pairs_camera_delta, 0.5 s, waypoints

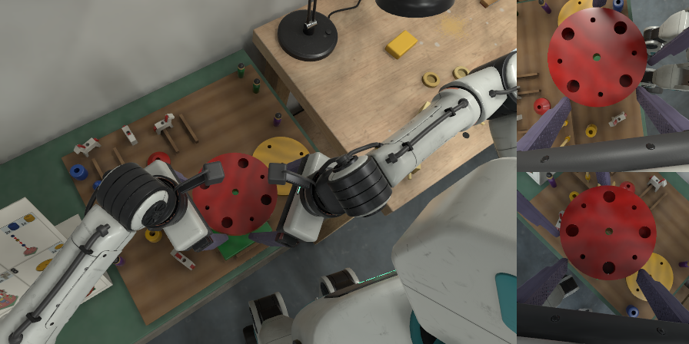R 20 63 677, -40 18 90, 35 -87 33, 118. L -102 74 663, 16 18 97, 56 80 -24, 112. Base. Camera 871, 7 -34 -94

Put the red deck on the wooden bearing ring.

R: position x=-4 y=+13 z=-7 rotation rx=+0.0 ry=-1.7 rz=-0.4 grip=-3 | L: position x=+9 y=+13 z=-4 rotation rx=-0.4 ry=+1.5 rz=+1.0 grip=+4 | base forward=+0 left=+0 turn_left=+0.0
